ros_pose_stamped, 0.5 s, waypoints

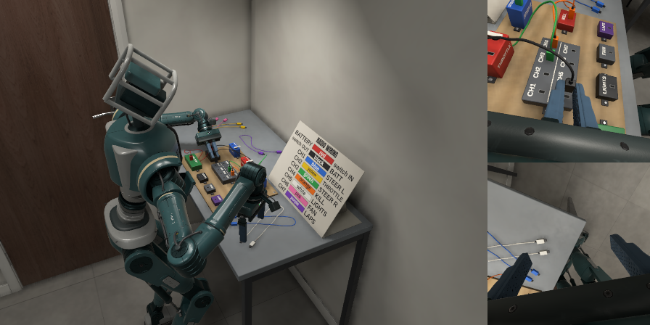R 260 -417 205, -1 1 -100, -81 -58 0, 110. L 370 186 81, -1 -80 -61, -100 0 1, 13. Base. Camera -169 -1259 1109, 35 74 -57, 90 -43 -1
right_pose: {position: {x: 0.2596, y: -0.4171, z: 0.2050}, orientation: {x: -0.890, y: 0.456, z: 0.004, w: 0.001}}
right_gripper: {position: 0.1100}
left_pose: {position: {x: 0.3702, y: 0.1863, z: 0.0810}, orientation: {x: 0.633, y: -0.634, z: 0.311, w: 0.316}}
left_gripper: {position: 0.0127}
base: {forward: 0.0000, left: 0.0000, turn_left: 0.000}

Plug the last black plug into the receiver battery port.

right_pose: {position: {x: 0.2590, y: -0.4171, z: 0.2049}, orientation: {x: -0.892, y: 0.452, z: 0.004, w: 0.001}}
left_pose: {position: {x: 0.3702, y: 0.1861, z: 0.0726}, orientation: {x: 0.634, y: -0.634, z: 0.311, w: 0.314}}
left_gripper: {position: 0.0000}
base: {forward: 0.0000, left: 0.0003, turn_left: 0.000}
